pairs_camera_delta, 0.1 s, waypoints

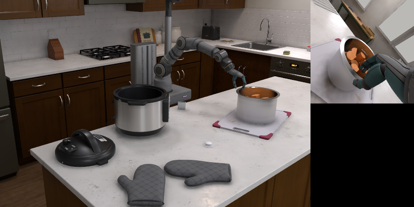R 505 -100 2050, 8 96 27, 80 10 -59, 30, tips 12 18 104, 18 61 105, 3 61 105. Base. Camera 753, 0 -95 -33

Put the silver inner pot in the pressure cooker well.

position x=+0 y=+16 z=+5 rotation rx=+0.2 ry=+0.4 rz=+0.2 grip=+1 thumb thumb_x=+0 thumb_y=+0 thumb_z=+0 index index_x=+0 index_y=+0 index_z=+0 middle middle_x=+0 middle_y=+0 middle_z=+0 | base forward=+1 left=+0 turn_left=+0.0
